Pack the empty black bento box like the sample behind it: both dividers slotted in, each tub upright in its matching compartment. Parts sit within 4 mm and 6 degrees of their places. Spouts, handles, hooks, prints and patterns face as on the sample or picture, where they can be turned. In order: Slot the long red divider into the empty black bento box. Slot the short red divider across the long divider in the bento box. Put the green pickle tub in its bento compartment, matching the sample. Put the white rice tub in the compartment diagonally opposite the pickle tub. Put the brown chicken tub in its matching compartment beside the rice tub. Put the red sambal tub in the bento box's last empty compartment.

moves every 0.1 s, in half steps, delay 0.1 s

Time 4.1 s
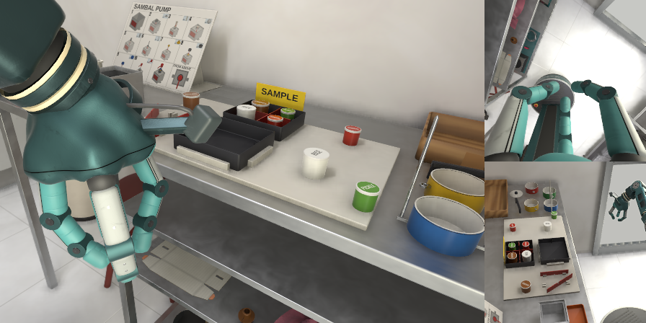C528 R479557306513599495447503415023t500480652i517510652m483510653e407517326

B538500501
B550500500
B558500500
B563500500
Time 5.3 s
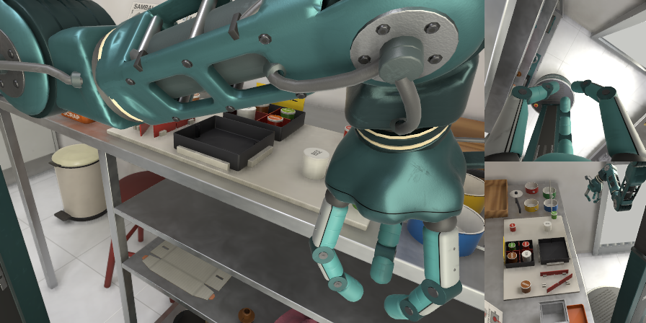C528 R538558301512599495447502415023t500480652i517510652m483510653e464517320

B499500510
B499500521
B500500531
B500500539
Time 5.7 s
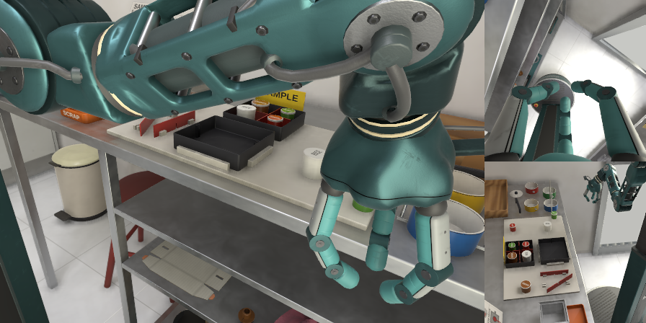C528 R537557306513599496452503413023t500480652i517510652m483510653e464517322

R505502503 B501500547
B500500556
B500500563
B500500569
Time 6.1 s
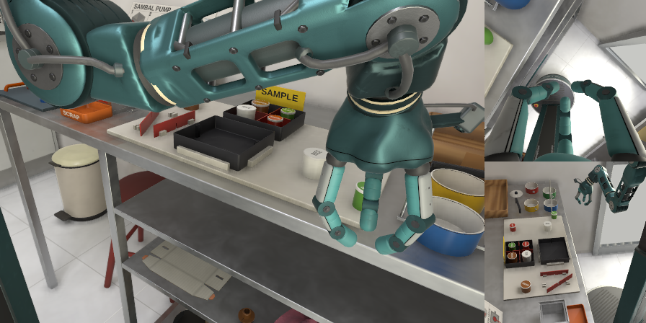C528 R541558325514599498465503406023t500480652i517510652m483510653e466517329

B500500574
B500500579
B500500583
B500500584
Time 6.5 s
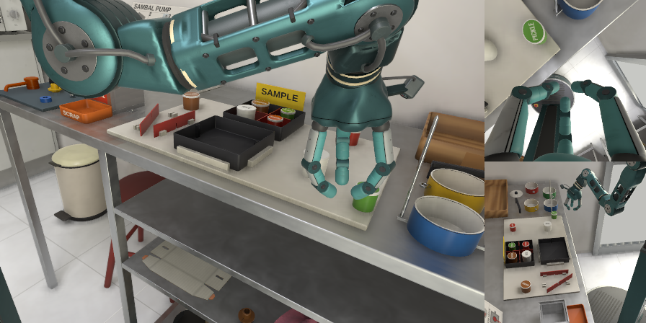C528 R540558351514599501487502401023t500480652i517510652m483510653e466517339

R498498502 B500500586
B500500587
B500500587
B500500585
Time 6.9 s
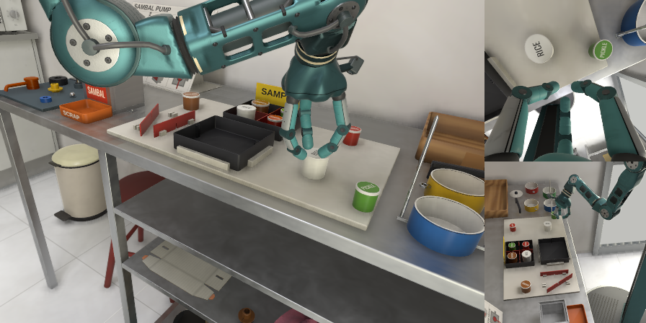C528 R532557379513599504511502401023t500480652i517510652m483510653e464517349

B500500582
B500500579
R500500500 B500500574
B500500568
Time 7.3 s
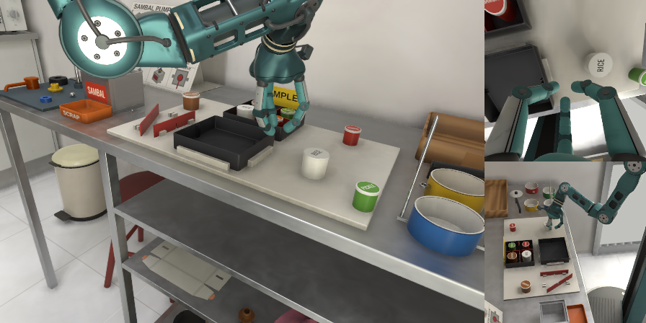C528 R520557403512599507534502406023t500480652i517510652m483510653e459517358

B500500561
R501500498 B500500553
B500500545
B500500537
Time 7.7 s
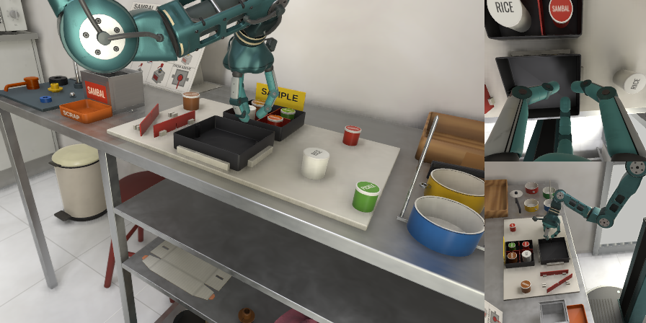C528 R508557417511599509548502412023t500480652i517510652m483510653e455517363

B500500529
R501500499 B500500519
B500500509
hold
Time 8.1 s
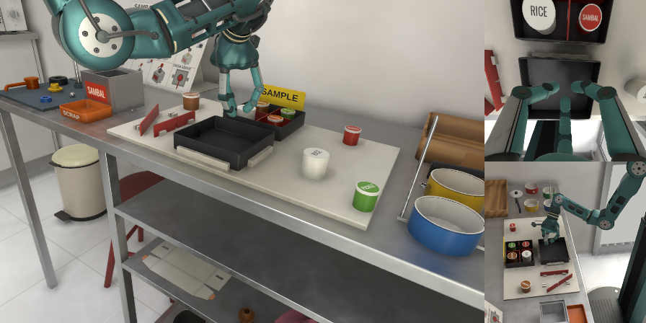C528 R503557422510599509553502415023t500480652i517510652m483510653e453517365

hold
R494500502500498500500 B500500500
R484502506497492500500
R459506517496480501500
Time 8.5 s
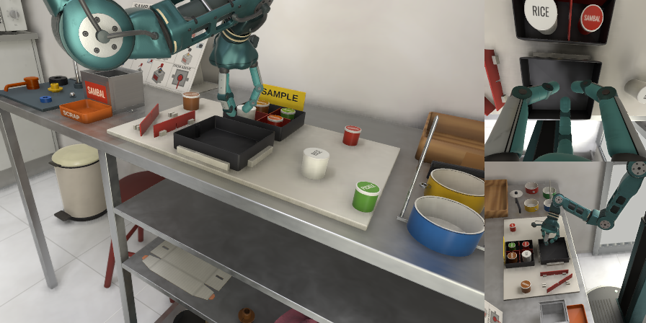C528 R501558422510599509555502417023t500480652i517510652m483510653e453517365

R434510528493468501500
R408514538493454501500
R393514545491444502500
R383516549490440504500
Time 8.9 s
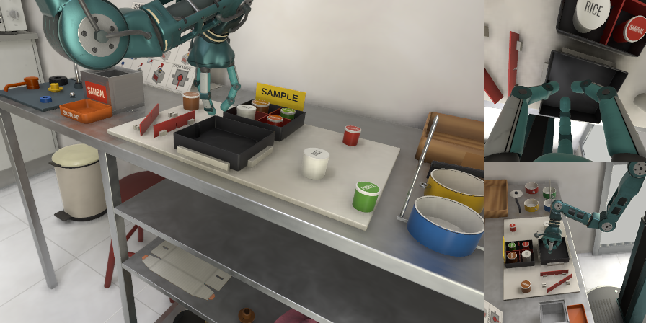C528 R484560429507600506577498437023t500480652i517510652m483510653e449517368

R382516550490438504500
R380518549491436505500
R385516547492438507500
R398514541495446507500
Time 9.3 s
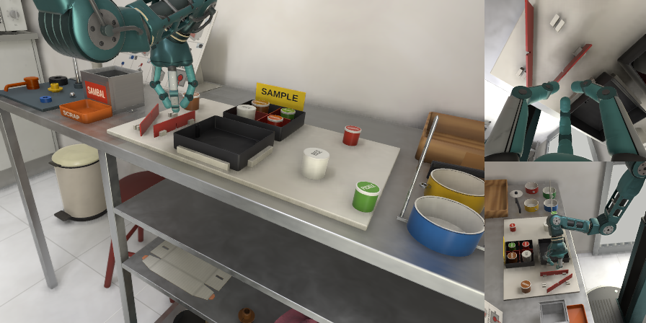C528 R460564439503600502597497476023t500480652i517510652m483510653e446516376

R418512534497456505500
R449506521498472504500
R474502510498486504500
R493500504
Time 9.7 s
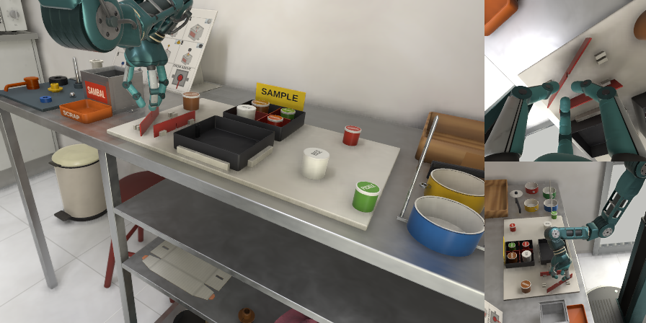C528 R448565444500600500600499499023t500480652i517510652m483510653e444514382

R498502501
hold
hold
R502510499
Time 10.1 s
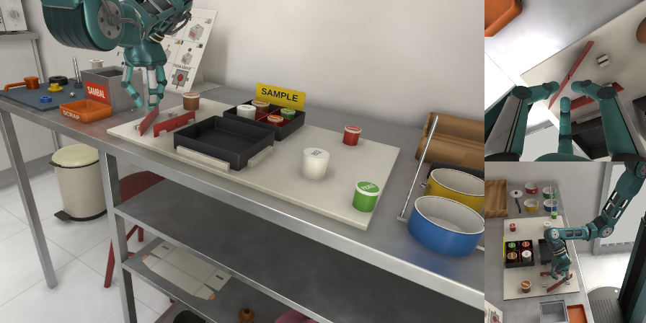C528 R447565444500600500600500499023t500480652i517510652m483510653e444514382

R504520499t500503500i498499500m503498500
R504532499t500505500i496498500m505497500
R503536500t500505500
R503532500t500505500i496497500m505497500
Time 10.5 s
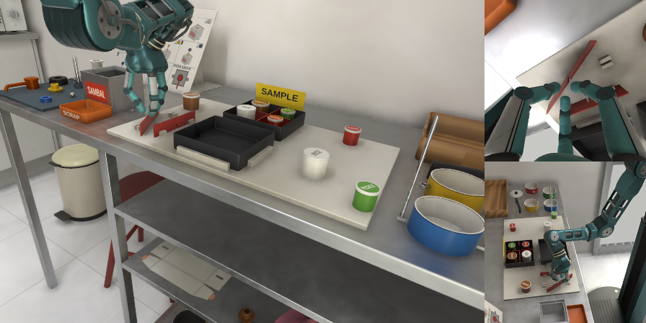C528 R448571444500600500600500499016t500484652i515509653m487508653e444514382

R500520500502500499500t500505500i496497500m505497500
R500510500t500505500i496497500m505497500
Rt500505500i495497500m505497500
Rt500500499i495497500m501500500
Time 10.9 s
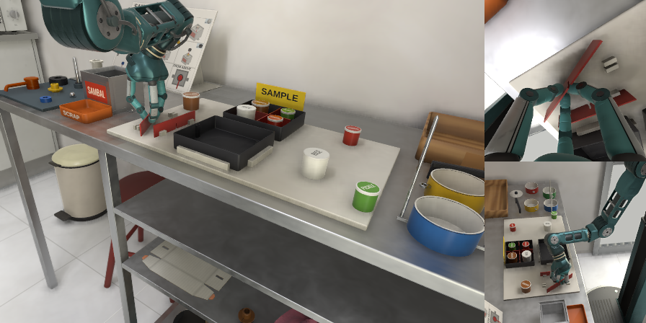C528 R448574444500600500600500499006t500489653i511506653m491505653e444514382

Rt500499500i495497500m500500499
Ri494497499
Rt500507498i493496496m508495496
Rt500515493i485491489m518490490
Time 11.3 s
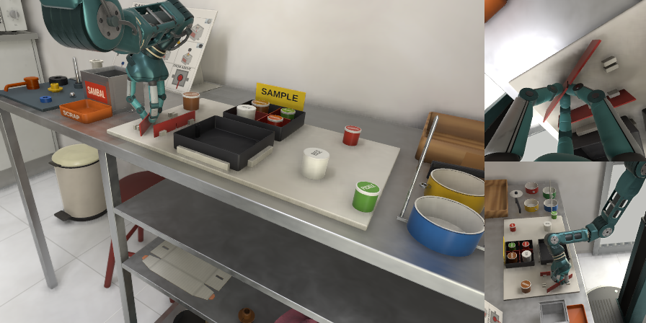C528 R448574444500600500600500499004t500487653i507504653m492505652e444514382

R499490498t500522487i477487480m526485481
R500480500t500522486i475486479m526485480
R500466500
R504456499500504500500
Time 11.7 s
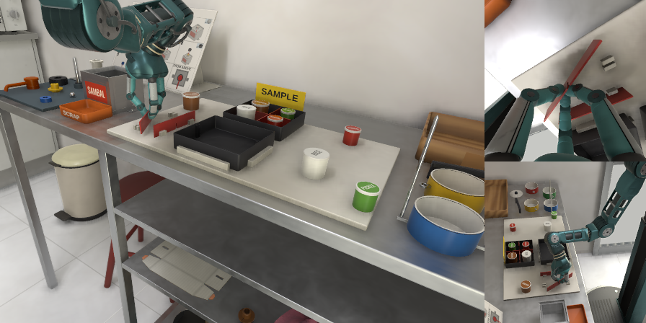C528 R448570444500600500600500499000t500490652i506503652m494503652e444514381

R515452492500518500500t500521487
R530456482500538500500i476486481
R552468468500566500500
R572482458500590500500
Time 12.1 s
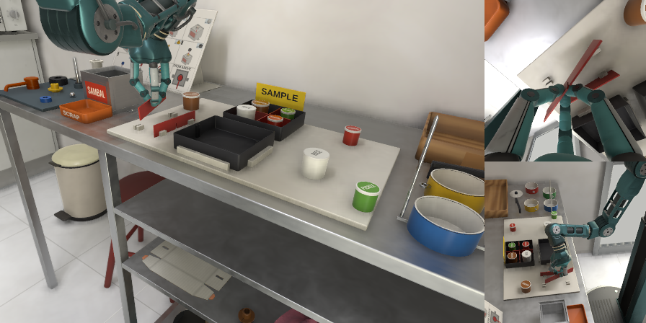C528 R454562441500600501596500473000t500490652i506503652m494503652e444516376

R586492449498606501500
R592498447500614500500
R592500447500618500500
R591502447499618498500
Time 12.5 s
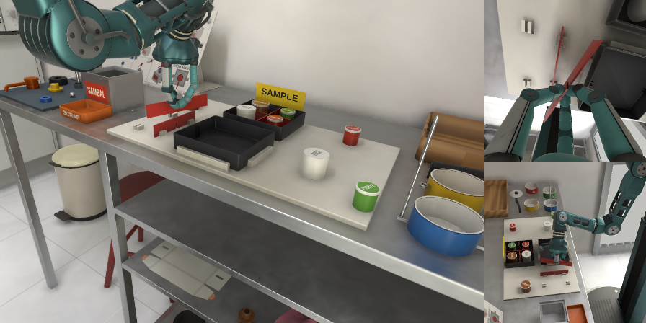C528 R472561430499600500549501413000t500490652i506503652m494503652e443519364

R591500447499618498500
R588500449500614497500
R580500454500602497500
R565502462499582498500
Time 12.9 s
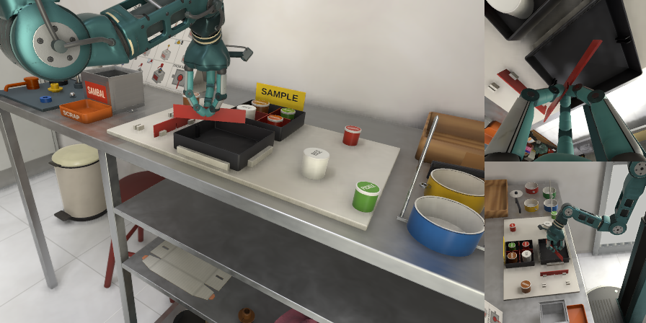C528 R490561420499600501472500404000t500490652i506503652m494503652e440520358

R543502476499554498500
R522502489497528497500i477486482m526486480
hold
R502500499499502498500i476486480m526486479
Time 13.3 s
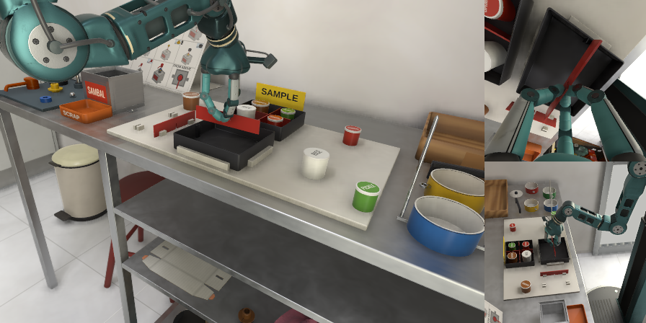C528 R496561417500600500448500414000t500490652i506503652m494503652e440520358

hold
hold
R497508500499500493500
R497514500499500487500
R497516500499500490500
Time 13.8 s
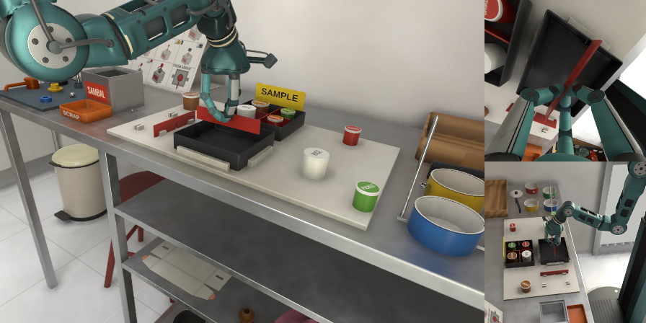C528 R496562416503600500448501415000t500490652i506503652m494503652e438520356

R498514501500500494500
R497514503
R497514503
R497510503
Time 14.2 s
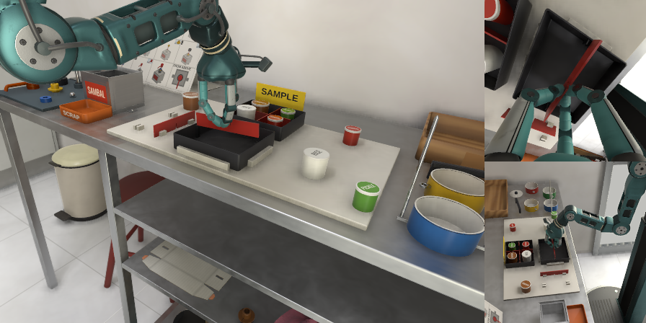C528 R495565417507600500448503415000t500490652i506503652m494503652e437520355

R497508503
R498506501501500502500
R500506500502500506500
R503506497506500510500
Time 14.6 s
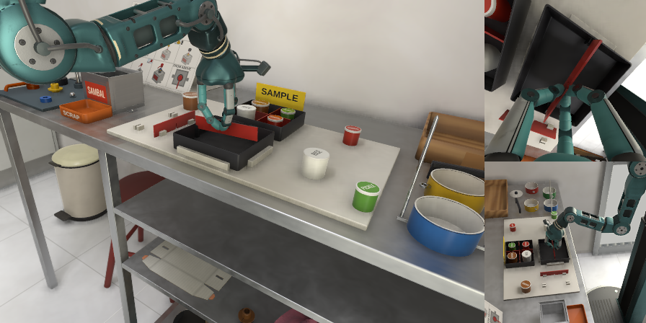C528 R495566417506600500448503415000t500490652i506503652m494503652e437520355

R505506496508500512500m525486480
hold
hold
hold
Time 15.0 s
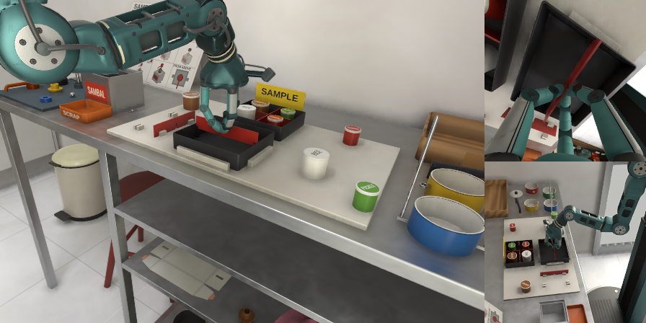C528 R495567417500600504448503415000t500490652i506503652m494503652e438520355

R500506500
R500514500
R500522500
R500524500
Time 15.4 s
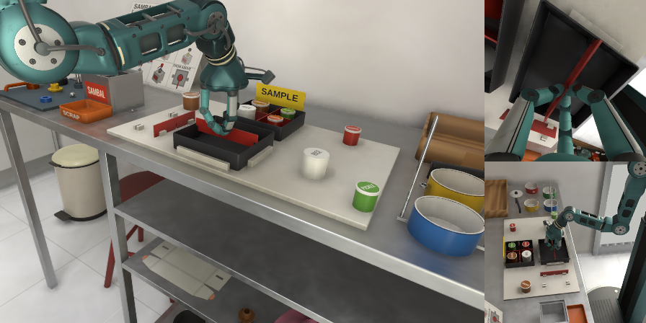C528 R495570417500600504448503415000t500490652i506503652m494503652e438520355

R500522500
R500520500
R500516500
R500512500
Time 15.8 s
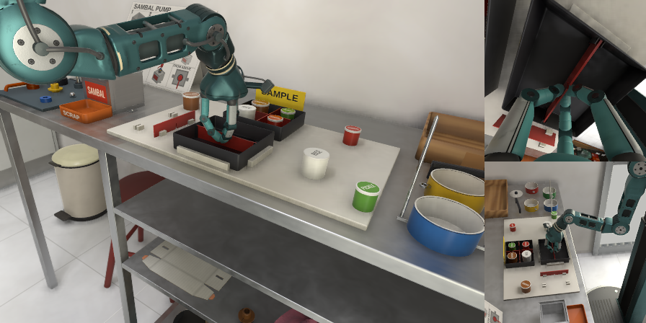C528 R495574417500600504448503415000t500490652i506503652m494503652e437520355

hold
hold
R500506500i477487481m525486481
R500504500t500515491i483490487m518490487
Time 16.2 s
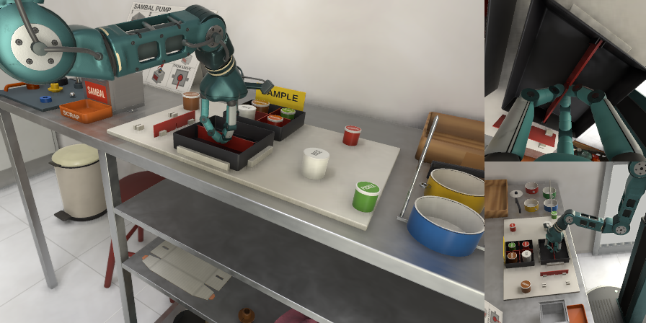C528 R495574417500600504448504415000t500490652i506503651m494503651e437520355

Rt500503497i497498496m503498496
Rt500495500i507504500m493504500
Rt500494500i508505501m491505501
R500500500t500494501m491505502
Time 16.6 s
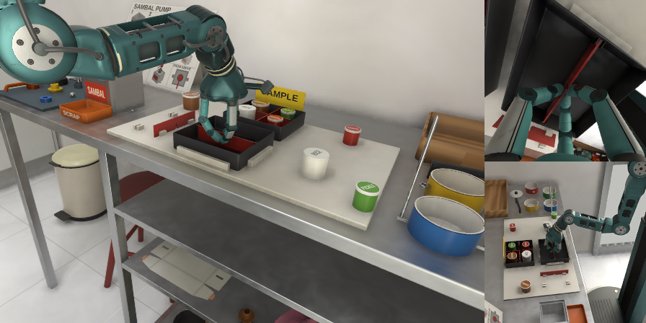C528 R495574417500600504448503415008t500486652i510506651m490506651e437520355

R500490500t500497501i505503502
R500480500i502501501m498501501
R498470501t500501500
R493464504498498501500m501499500
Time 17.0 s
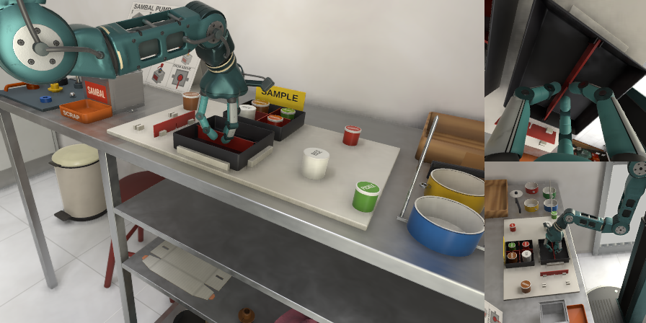C528 R495571417500600504448503415018t500483653i514508653m485509653e437520355

R476466513497490503500
R454474524495480504500t500497500i502501500m498501500
R429484538493470504500t500496500i503502500m497502500
R410494549488462505500
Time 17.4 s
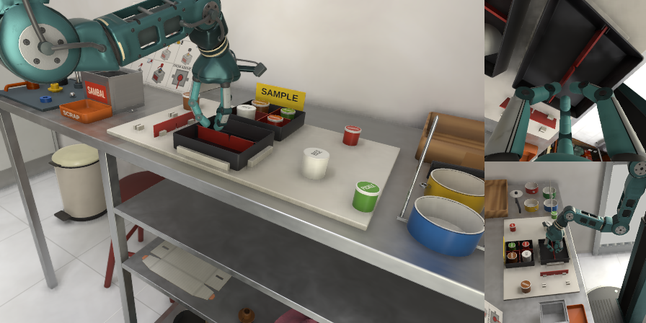C528 R487565421498600500459499409020t500481653i515509653m484509653e438520356

R400498556488458508500
R399500554489456509500
R410500546491460508500
R428502539494468508500
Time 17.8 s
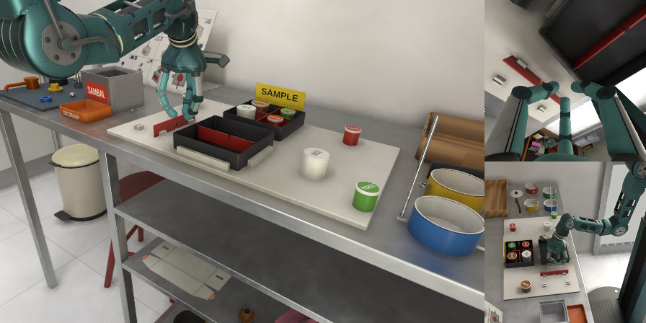C528 R467565431495599491488490401024t500480652i517510653m483510653e438519361

R453502525495480507500
R476502513498490504500
R491502505500496503500
hold
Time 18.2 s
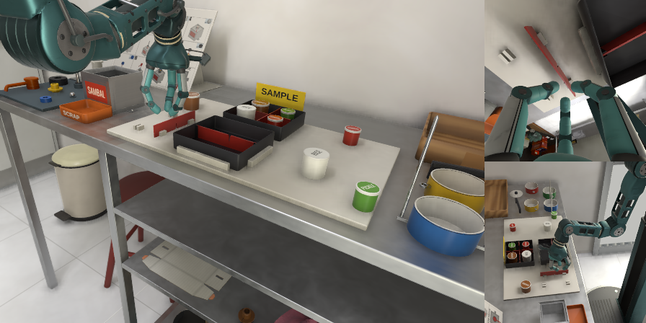C528 R460565435493599488498488401024t500480652i517510653m482510653e439519364

hold
hold
R500510500
R502520499t500503500i497498500m503498500
R502530499t500505500i495497500m505497500
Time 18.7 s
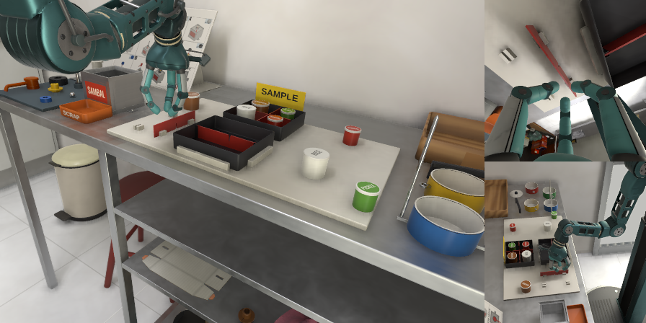C528 R460567435493599488498488401024t500480652i517510653m482510653e439519364

R501534502t500505500
R500530500t500505500i495497500m505497500
R500520500t500505500i495497500m505497500
R500510500t500505500i495497500m505497500
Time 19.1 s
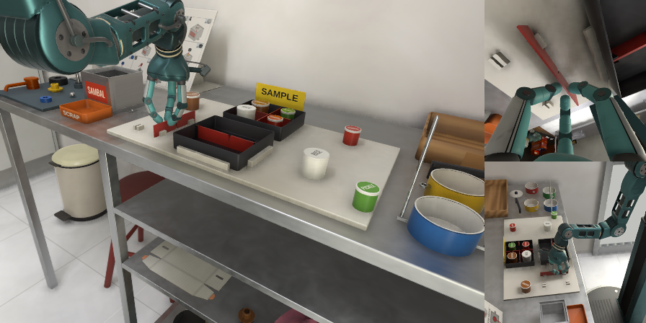C528 R460573435493599488498488401012t500486653i512507653m488507653e438519364

Rt500505500i495497500m505497500
Rt500505500i499499499m506497499
Rt500501499i497498498m503498498
Rt500508495i487492492m512493492
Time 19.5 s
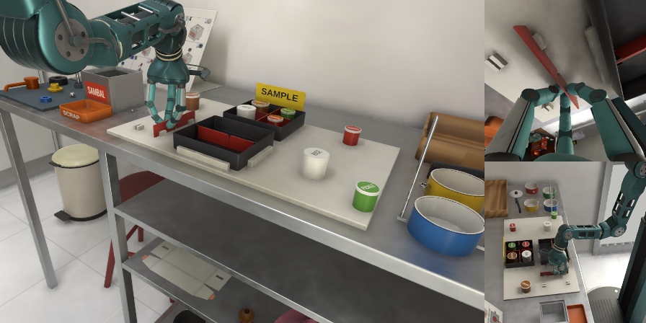C528 R460573435493599488498488401004t500490653i510506654m492505654e438519364

Rt500515491i477487485m520488485
Rt500520487i472484478m526485479
hold
R500498500m524486481
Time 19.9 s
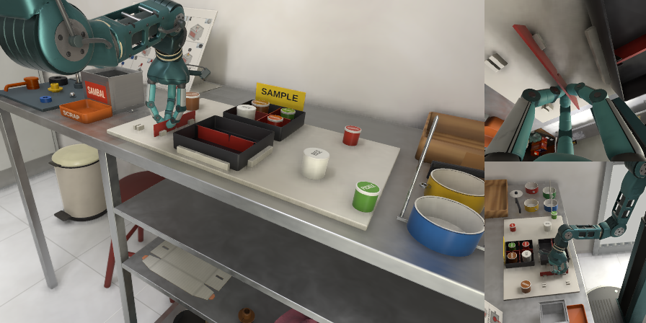C528 R460574435493599488498488401000t500493651i509505653m494503651e438519364

R500490500t500517489i473484479
R500480500
R500464500
R500454500
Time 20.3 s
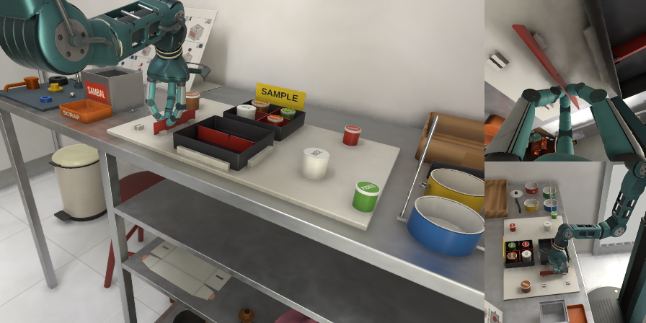C528 R460571435493599488498488401000t500493651i509505652m494503651e439519364

R505450496
R512452489
R533464477
R555476463
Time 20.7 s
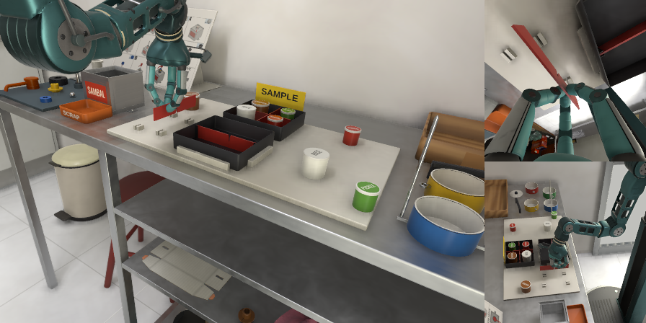C528 R462561434493599489498488401000t500493651i509505652m494503651e440519364

R575490446
R588496437
R595500430
R594500431
